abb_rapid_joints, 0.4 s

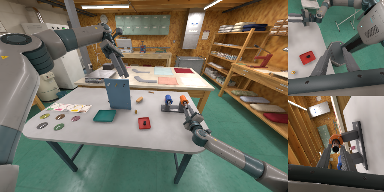R joints 41 46 -62 111 -32 -55 23, 764 -254 115, 100 2 0, -1 42 -91, 30. L joints 120 27 -112 55 -19 111 -57, 608 167 422, -50 -50 -71, -86 20 47, 44. Torso joints 659. Base. Camera 145 10 587, 84 10 -53, 11 -99 0
T_ROB_R: MoveAbsJ [41.3,45.5,-62.0,111.0,-32.3,-55.4,22.7], vmax, fine, tool0;
T_ROB_R: g_MoveTo 29.7;
T_ROB_L: MoveAbsJ [119.6,27.1,-111.5,54.8,-19.4,110.8,-56.6], vmax, fine, tool0;
T_ROB_L: g_MoveTo 43.8;
Set_torso [659.3];
Set_base [0.0,0.0,0.0];

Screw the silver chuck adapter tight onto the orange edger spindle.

T_ROB_R: MoveAbsJ [54.8,48.7,-80.8,111.0,-32.0,-61.8,-25.8], vmax, fine, tool0;
Set_base [0.0,-0.1,0.0];
